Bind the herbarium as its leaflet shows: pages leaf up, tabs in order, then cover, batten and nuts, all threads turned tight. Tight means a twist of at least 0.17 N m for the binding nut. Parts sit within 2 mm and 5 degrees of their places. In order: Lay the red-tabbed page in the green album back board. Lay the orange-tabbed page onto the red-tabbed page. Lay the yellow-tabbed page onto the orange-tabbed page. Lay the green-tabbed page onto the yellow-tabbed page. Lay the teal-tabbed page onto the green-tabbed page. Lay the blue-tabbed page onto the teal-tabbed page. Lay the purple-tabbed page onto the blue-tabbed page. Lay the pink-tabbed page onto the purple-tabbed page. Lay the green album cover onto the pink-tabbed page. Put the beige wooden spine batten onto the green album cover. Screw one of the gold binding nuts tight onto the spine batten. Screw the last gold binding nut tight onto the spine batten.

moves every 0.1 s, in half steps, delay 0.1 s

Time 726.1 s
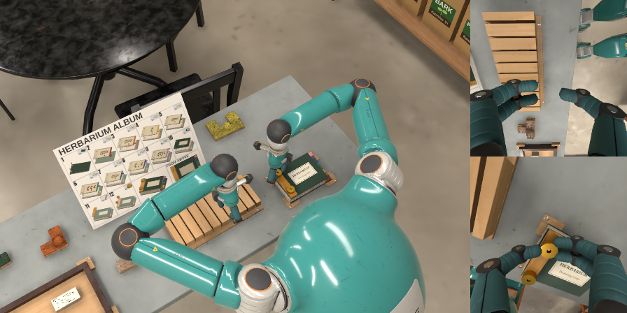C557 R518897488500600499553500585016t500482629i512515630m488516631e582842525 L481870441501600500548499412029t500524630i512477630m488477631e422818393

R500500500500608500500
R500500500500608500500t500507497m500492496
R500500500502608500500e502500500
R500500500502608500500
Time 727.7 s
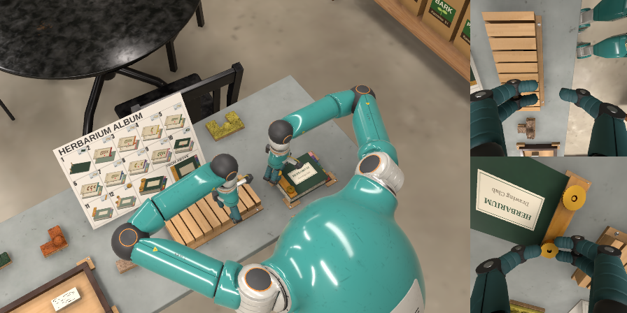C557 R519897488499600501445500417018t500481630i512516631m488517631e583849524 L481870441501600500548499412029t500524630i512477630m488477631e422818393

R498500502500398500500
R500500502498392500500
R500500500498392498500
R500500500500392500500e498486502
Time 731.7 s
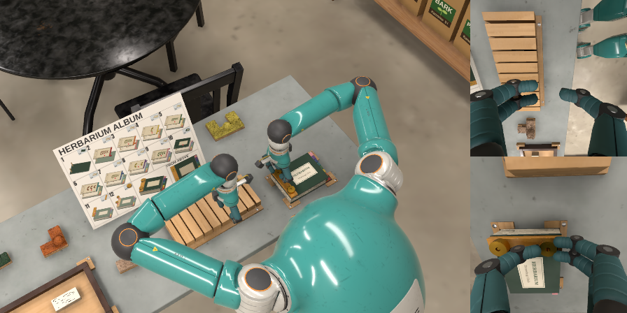C557 R519896488501600500454501589016t500481629i512515631m488514631e583840525 L481870441501600500548499412029t500524630i512477630m488477631e422818393

R500500498502608500500
R498500498500610500500e500502500
R498500498500610500500
R498500498502608500500
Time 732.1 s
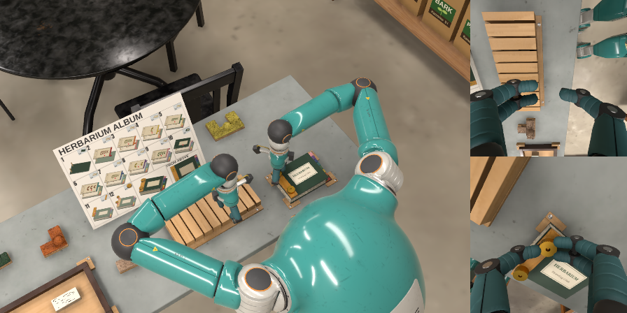C557 R519896488500600499535500594016t500481629i512515631m488514631e583841525 L481870441501600500548499412029t500524630i512477630m488477631e422818393

R498500500502608500500
R498500500500608500500
R498500500500608500500
R498500500502608500500
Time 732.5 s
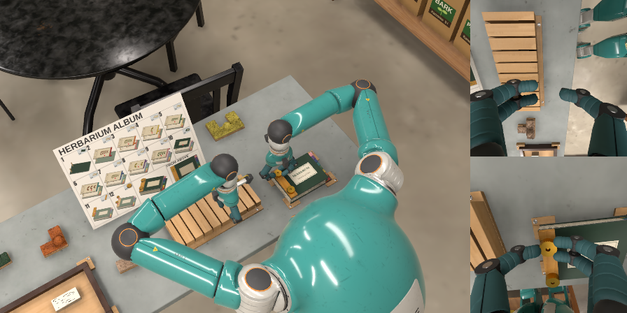C557 R519897488500600499592500538016t500481629i512515631m488514631e583843525 L481870441501600500548499412029t500524630i512477630m488477631e422818393

R498500502502610500500e500502500
R498500502502610500500
R498500502502608500500
R498500502502608502500
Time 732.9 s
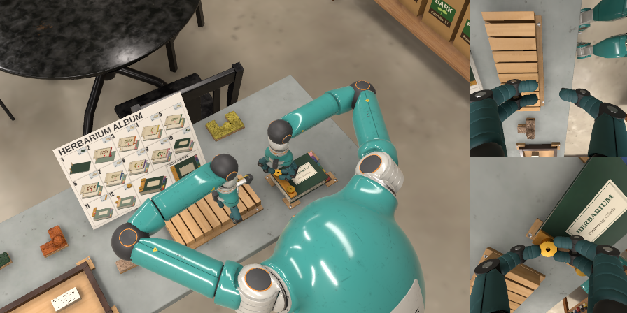C557 R519897488500600500590500457016t500481629i512515631m488514631e583844525 L481870441501600500548499412029t500524630i512477630m488477631e422818393

R498500502502608502500
R498500502502608500500
R498500502500608500500
R500500502500610500500e498504498
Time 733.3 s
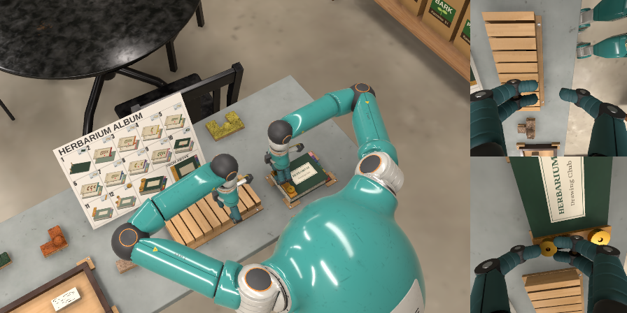C557 R518897488499600500530500405016t500481629i512515631m488514631e583847524 L481870441501600500548499412029t500524630i512477630m488477631e422818393

R500500502502610500500t500505498i500494497m500494497
R500502502502608500500t500502499i500498499m500498499
R500502502500594500500t500499500i500501500m500501500
R500500502500516500500t500498500i500502500m500502500
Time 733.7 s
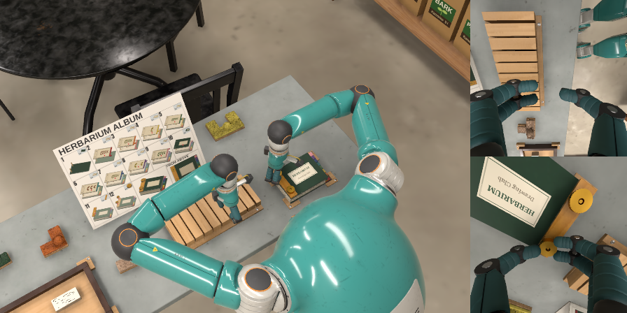C557 R518897488499600500451500413017t500480629i512515631m488514631e583849524 L481869441501600500548499412029t500524630i512477630m488477631e422818393

R500500500500434500500t500497500i500504500m500504500
R500500498500398500500t500497500
R500500498498392500500t500498500
R500500500498392500500t500501500i500502500m500503500e500484502
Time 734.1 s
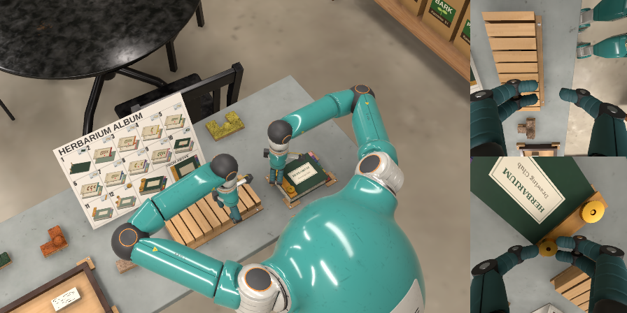C557 R518897488499600500495500400024t500477629i512519631m488518631e583848524 L481870441501600500548499412029t500524630i512477630m488477631e422818393

R500500500500392500500i500501499
R502500498500392500500
R502500498500392500500
R500500500498392500500
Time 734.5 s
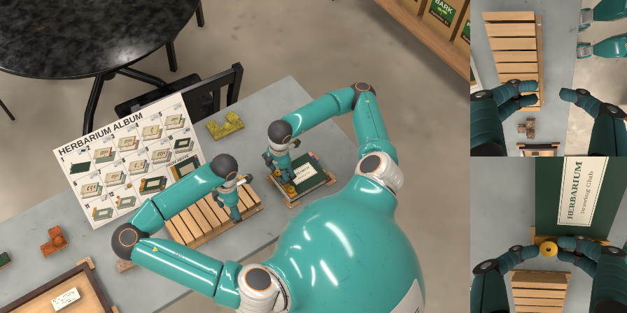C557 R518897488499600500570500429024t500478629i512520631m488520631e583846525 L481870441501600500548499412029t500524630i512477630m488477631e422818393

R500500500498392500500
R502500498500392500500
R502500498500392500500e500486502
R502500500498392500500
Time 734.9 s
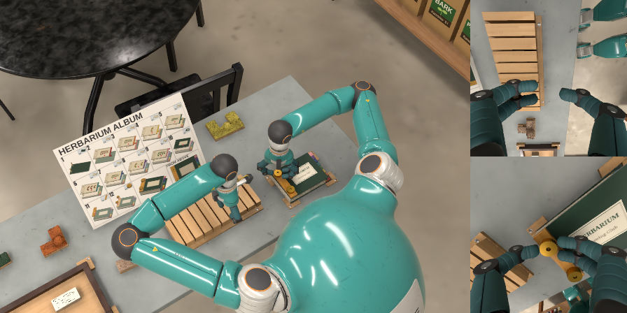C557 R519897487500600500600500503024t500479629i512520630m488520631e583845525 L481870441501600500548499412029t500524630i512477630m488477631e422818393

R502500502498392500500
R502502502500392500500
R500500500500392500500
R500500500498390500500
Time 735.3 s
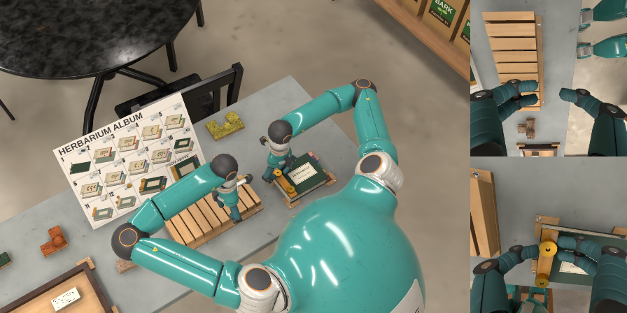C557 R519897488500600500565500576024t500478629i512520630m488520631e583842525 L481870441501600500548499412029t500524630i512477630m488477631e422818393

R500500500498392500500
R500498502500392500500
R500498502500392500500e498486502
R500500502498392500500
